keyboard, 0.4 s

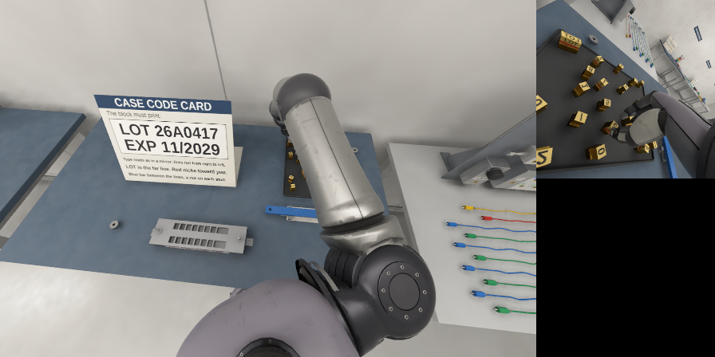R 124 590 452, 0 100 0, 81 0 -59, 10, tips 12 23 105, 13 55 106, 5 37 62, -8 34 55. Base. Head -25 59. Camera 644, 0 86 51, 100 0 0

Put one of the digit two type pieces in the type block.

> d1 f14 s2 e1 j1
